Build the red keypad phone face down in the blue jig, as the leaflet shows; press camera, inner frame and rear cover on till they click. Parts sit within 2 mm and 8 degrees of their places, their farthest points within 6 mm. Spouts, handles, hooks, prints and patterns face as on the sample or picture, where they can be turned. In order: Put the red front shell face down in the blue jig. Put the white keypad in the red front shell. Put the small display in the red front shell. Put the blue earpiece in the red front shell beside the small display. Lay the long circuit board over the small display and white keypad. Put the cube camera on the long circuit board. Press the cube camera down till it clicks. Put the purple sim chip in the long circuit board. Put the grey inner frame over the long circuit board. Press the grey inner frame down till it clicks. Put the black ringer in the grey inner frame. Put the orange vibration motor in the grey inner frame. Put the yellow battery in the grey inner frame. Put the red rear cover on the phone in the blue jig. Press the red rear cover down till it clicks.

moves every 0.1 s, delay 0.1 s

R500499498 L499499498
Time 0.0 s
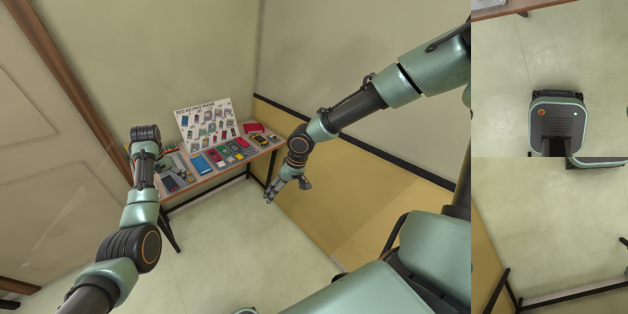C540 R546618340500600500406500465126t500425646i512574647m488574647e583498304 L429626356500600500594500535126t500575645i512426647m488426647e442594282 E480541

R500496498 L499496498
R500489498e498491501 L500489498e499489501
R500482498e497482502 L500481499e499480501
R500478498e496478503 L500478498e499476500
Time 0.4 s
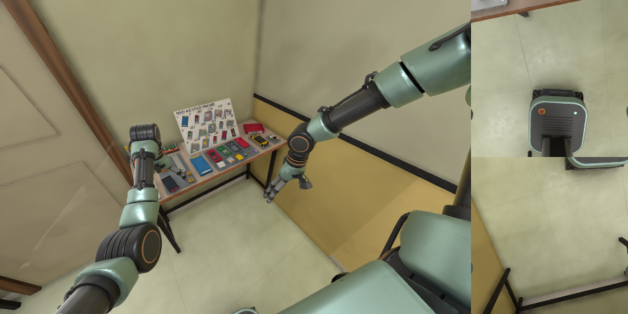C540 R546617340500600500406500465126t500425646i512574647m488574647e583499304 L429625356500600500594500535126t500575645i512426647m488426647e442595282 E480541

R500481498e496481503 L499482498e499480500
R499487499e496487502 L499488498e499486500
hold
R500499499
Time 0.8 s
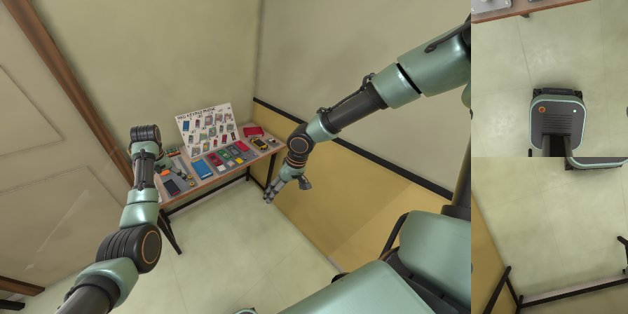C540 R546618340500600500406500465126t500425646i512574647m488574647e583498305 L429626356500600500594500535126t500575645i512426647m488426647e442595282 E480541

hold
hold
hold
B502499502
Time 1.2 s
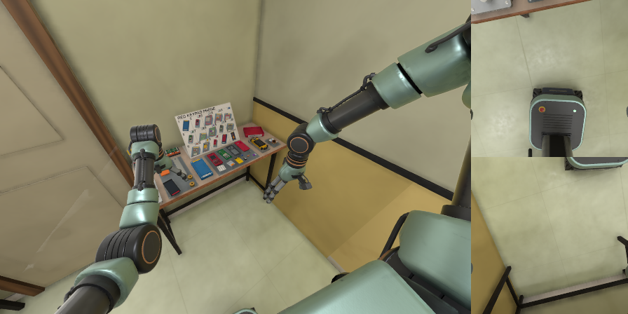C540 R546618340500600500406500465126t500425646i512574647m488574647e583498304 L429626356500600500594500535126t500575645i512426647m488426647e442594282 E480541

B507494507
B516488515
B525482523
B534477530
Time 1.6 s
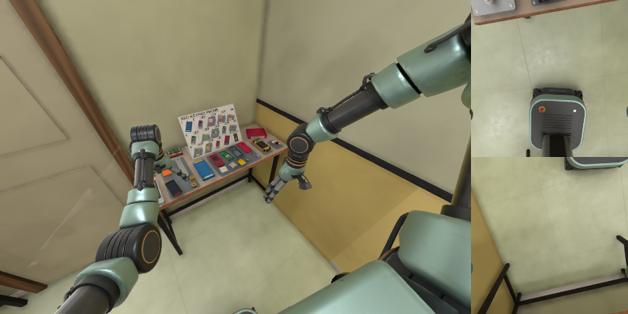C540 R546617341500600500406500465126t500425646i512574647m488574647e583498305 L429625357500600500594500535126t500575645i512426647m488426647e443594283 E480541

B541472536
B546468541
B551465546
B555463550
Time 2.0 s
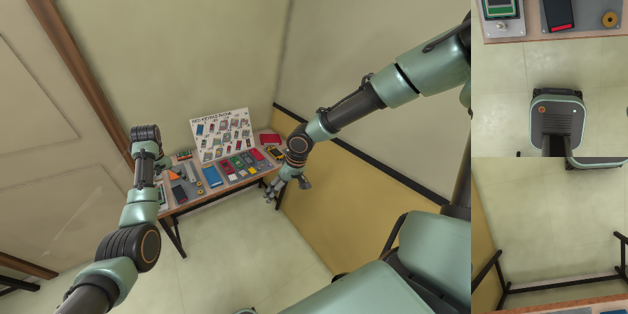C540 R546618340500600500406500465126t500425646i512574647m488574647e583498300 L429626356500600500594500535126t500575645i512426647m488426647e442594280 E480541

R499498497 B557462552
B558461553
B557462551
B555463550
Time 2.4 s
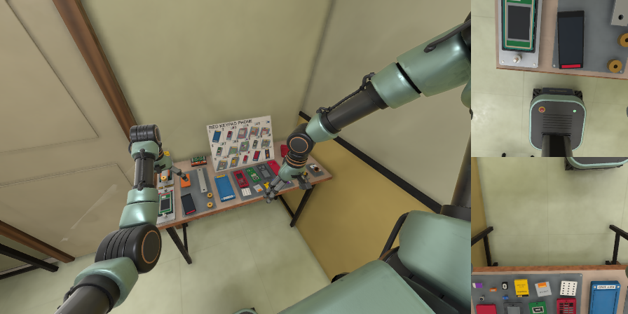C540 R546618340500600500406500465126t500425646i512574647m488574647e583498299 L429626356500600500594500535126t500575645i512426647m488426647e442594280 E480541

B553465548
B547468543
B541472538
B534476532
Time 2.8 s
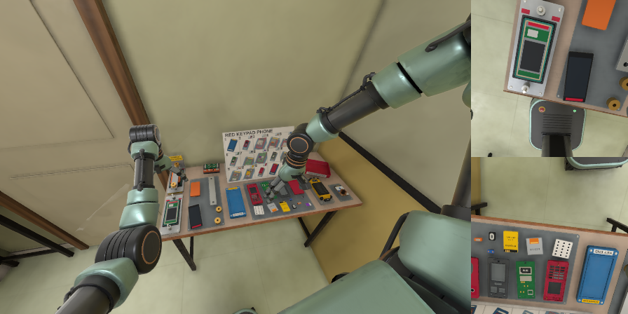C541 R545618339500600499406500465126t500425646i512574647m488574647e583497299 L429626355500600500594500535126t500575645i512426647m488426647e442594279 E480541

B527481525
B519486517
B510493509
hold
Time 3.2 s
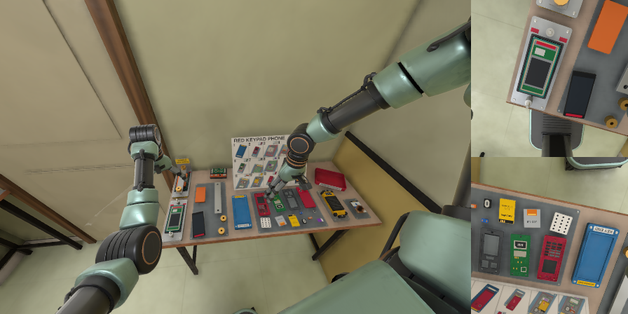C541 R546618339500600499406500465126t500425646i512574647m488574647e583497302 L429626355500600500594500535126t500575645i512426647m488426647e442595280 E480541

hold
hold
hold
hold
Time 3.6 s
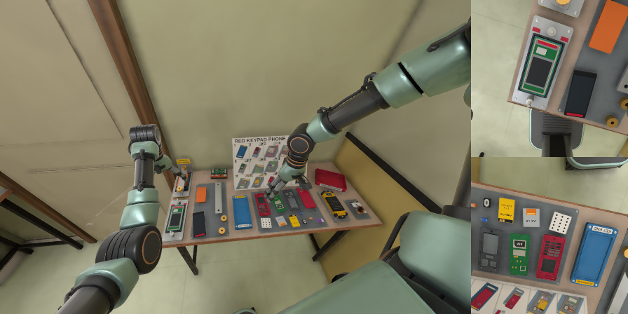C540 R546617340500600500406500465126t500425646i512574647m488574647e583498305 L429625356500600500594500535126t500575645i512426647m488426647e443595283 E480541

hold
hold
hold
hold
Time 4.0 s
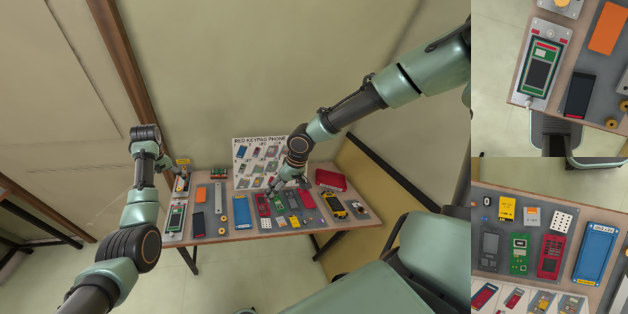C540 R546618340500600499406500465126t500425646i512574647m488574647e583498304 L429626356500600500594500535126t500575645i512426647m488426647e442594282 E480541

hold
E498502
E483517
E461540
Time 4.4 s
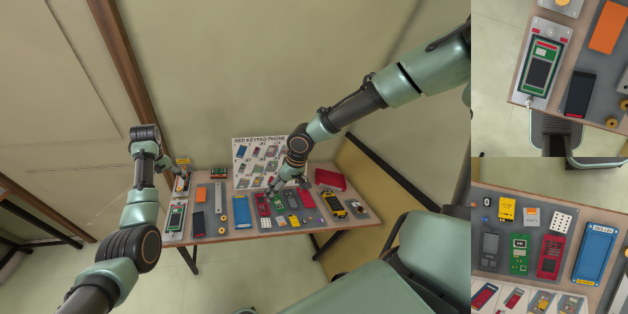C541 R545618340500600500406500465126t500425646i512574647m488574647e583498305 L429626356500600500594500535126t500575645i512426647m488426647e442594282 E479541

E443557
E445556
E463537
hold
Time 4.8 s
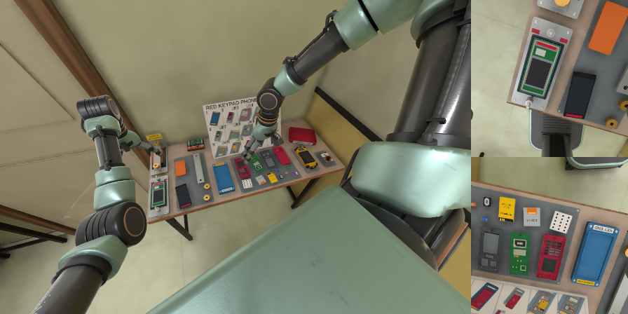C553 R522614350500600500416500446126t500425646i512574647m488574647e565494323 L404622341500600500584500554126t500575645i512426647m488426647e433590272 E467553

hold
hold
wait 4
R501499498
R503498499
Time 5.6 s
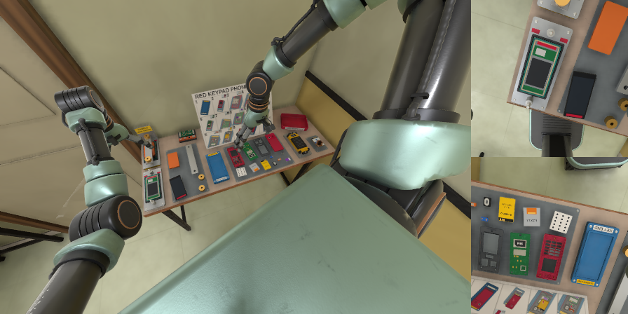C555 R517613351500600500418500443126t500425646i512574647m488574647e562493326 L400621338500600500582500557126t500575645i512426647m488426647e431590270 E465555

R505497499499501500500
R508497499498502499500
R510497499498502499500
R511496499498502499500
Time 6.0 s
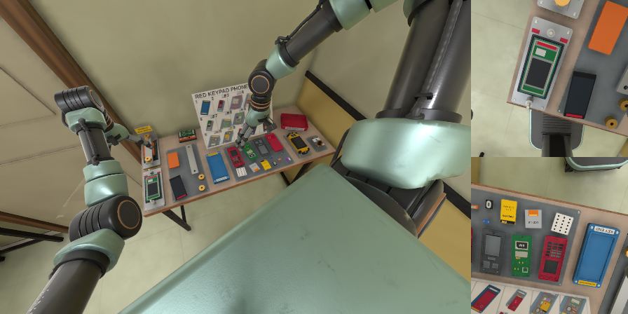C555 R519613351500600498417499444126t500425646i512574647m488574647e566495327 L400621338500600500582500557126t500575645i512426647m488426647e431590270 E465555

R513496499498503499500
R515496498498503499500
R516497498497503499500
R517498498497504498500
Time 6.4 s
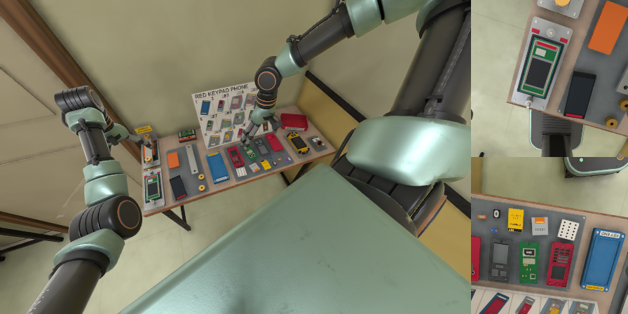C555 R524611352501600495415498447126t500425646i512574647m488574647e577500327 L400621338500600500582500557126t500575645i512426647m488426647e431590270 E465555

R518498498497504498500
R518499497497504498500
R517501496497504498500
R517502496496504498500
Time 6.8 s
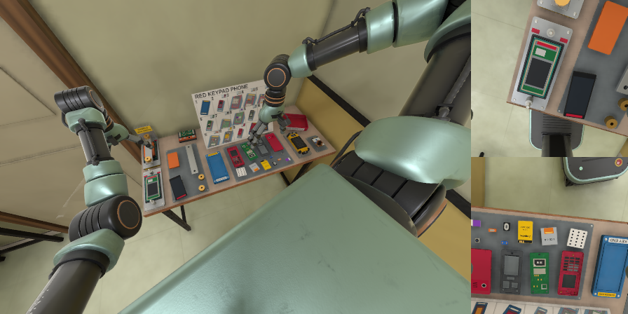C555 R531611351503599490412497452126t500425646i512574647m488574647e591512326 L400621338500600500582500557126t500575645i512426647m488426647e431590270 E465555

R516503496496503498500
R515504495497503498500
R514505494497503497500
R513506493497504497500
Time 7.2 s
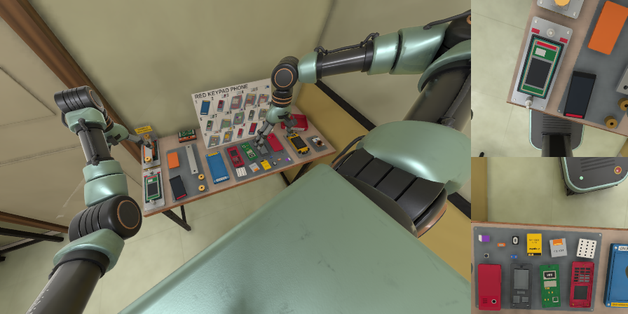C555 R537613350504599485410497457126t500425646i512574647m488574647e602529324 L400621338500600500582500557126t500575645i512426647m488426647e431590270 E465555

R511506494497503497500e512541496
R508507493497503498500e508541496
R507506493497503498500e504538497
R505506493497503498500e502538495
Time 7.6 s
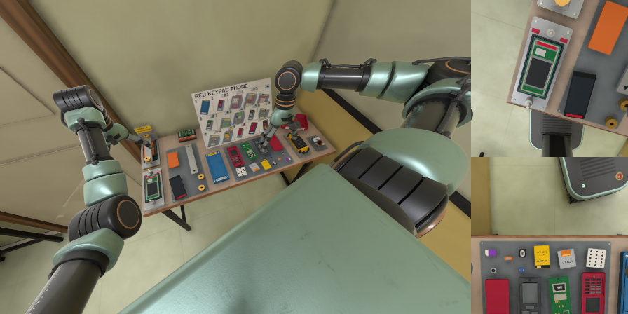C555 R542616349507598480408498461126t500425646i512574647m488574647e607546323 L400620338500600500582500557126t500575645i512426647m488426647e431589270 E465555

R504506493497502498500e500537495
R503505493498502498500
R502505493498501498500
R501504493498501498500
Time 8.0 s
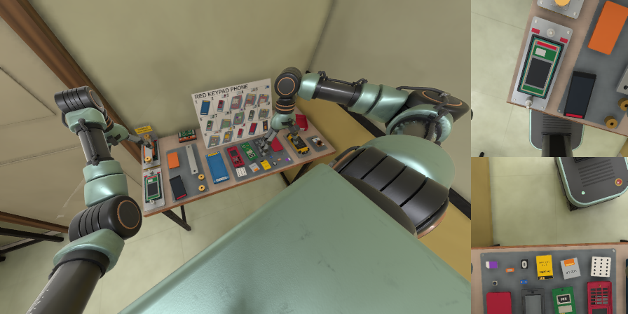C555 R543619347508597475406499465126t500425646i512574647m488574647e607561321 L400621338500600500582500557126t500575645i512426647m488426647e431590270 E465555

R500503495
R500502496499501499500
R500501496
R500500496
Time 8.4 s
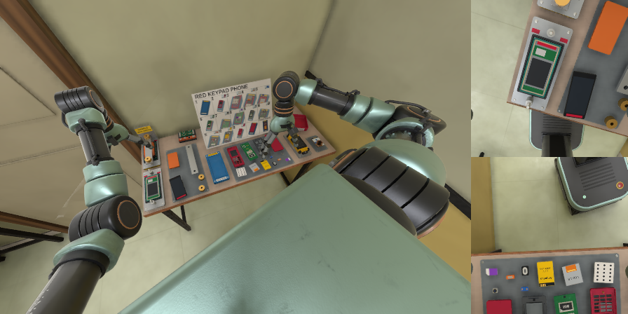C555 R543621345510596473406500466126t500425646i512574647m488574647e605571320 L400621338500600500582500557126t500575645i512426647m488426647e431590270 E465555

hold
hold
hold
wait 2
R501497497
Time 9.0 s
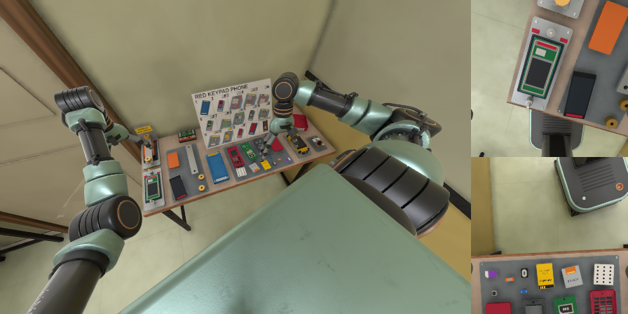C555 R543621345510596472406500466126t500425646i512574647m488574647e605572320 L400621338500600500582500557126t500575645i512426647m488426647e431590270 E465555

hold
hold
hold
R495504502504500501500t500505500i500495500m500495500
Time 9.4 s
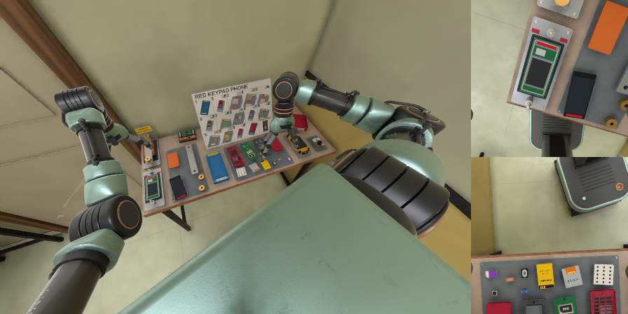C555 R543621344510596473406500466126t500425646i512574647m488574647e606570320 L400621338500600500582500557126t500575645i512426647m488426647e431590270 E465555

R488511507508500503500t500512500i500488500m500488500
R480518512513500505500t500511500i500489500m500489500
R475523516516500506500t500510499i500490499m500490499
R470528519517500506500t500507500i500489500m500489500
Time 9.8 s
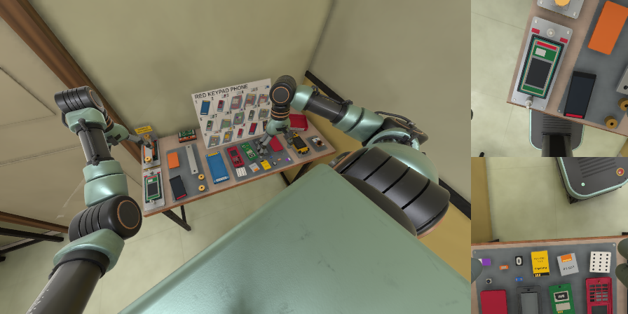C555 R538626348506598482406500466111t500435646i512563647m488563647e602580318 L400621338500600500582500557126t500575645i512426647m488426647e431590270 E465555

R468529520516500505500t500506500i500489500m500489500
R468530521513500504500t500506500i500488500m500488500
R469531522509499503500t500506500i500489500m500489500
R469532522t500507500i500496500m500496500
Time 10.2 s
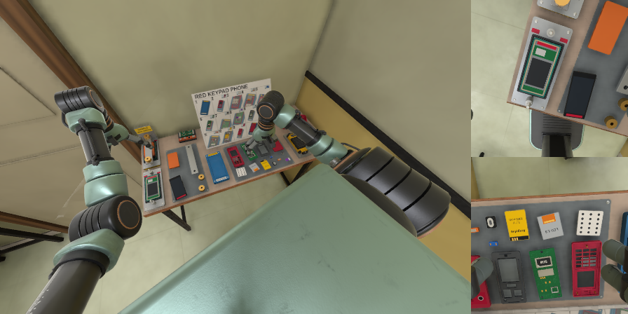C555 R525638357498600504406500466090t500444646i512550647m488550647e586606310 L400621338500600500582500557126t500575645i512426647m488426647e431590270 E465555

R469532523500500499500t500508500i500495500m500495500
R470532523494500497500t500509500
R469534522490499496500t500499500
R471534520t500507499i500491499m500491499
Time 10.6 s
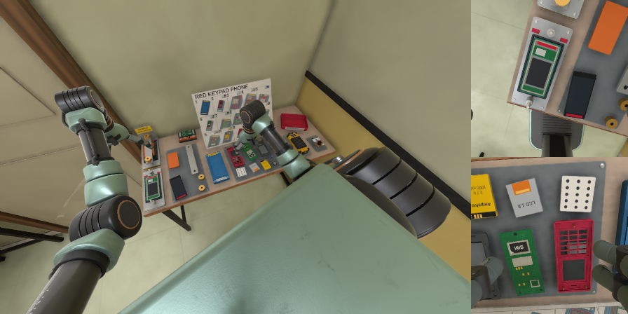C555 R512652368499600502406500466073t500453646i512543647m488543647e560619307 L400621338500600500582500557126t500575645i512426647m488426647e431590270 E465555

R473535518500499500500t500503500i500499500m500499500
R481533513503500501500t500504500
R488528508503500501500
R495516503
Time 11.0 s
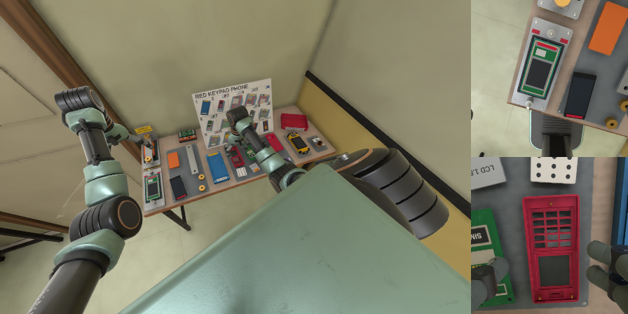C555 R502667375501600497406500465066t500457646i512540647m488540647e543619309 L400621338500600500582500557126t500575645i512426647m488426647e432590269 E465555

hold
hold
R500499499501500500500
hold
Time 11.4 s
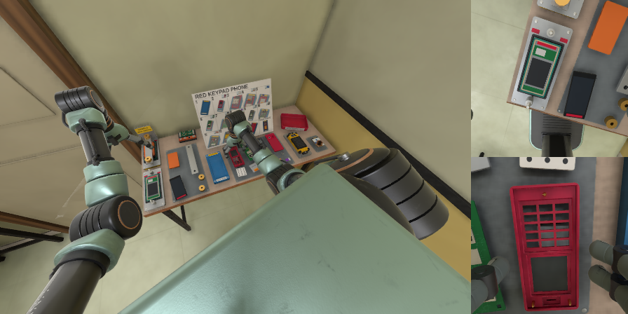C555 R500671376500600499406500465067t500457646i512541647m488541647e541619309 L400621338500600500582500557126t500575645i512426647m488426647e431590270 E465555

hold
R501504499
R501509499
R500511498
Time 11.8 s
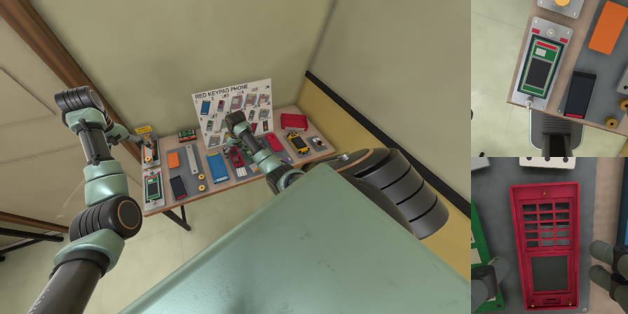C555 R500672376500600500406500465067t500457646i512541647m488541647e541620308 L400621338500600500582500557126t500575645i512426647m488426647e431590270 E465555

R500509499
R500505499
R500502499
hold
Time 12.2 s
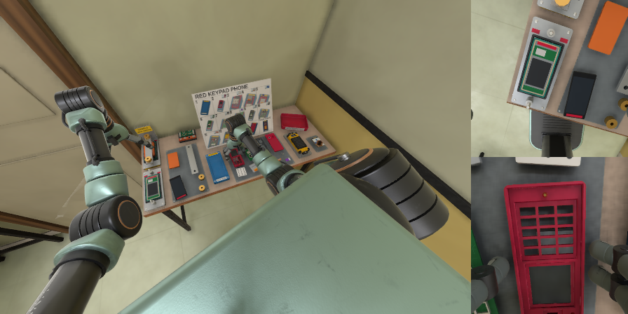C555 R500676376500600499406500465067t500457646i512541647m488541647e541620308 L400621338500600500582500557126t500575645i512426647m488426647e431590270 E465555

hold
hold
Rt500505500i500495500m500495500
hold
Rt500505500i500495500m500495500
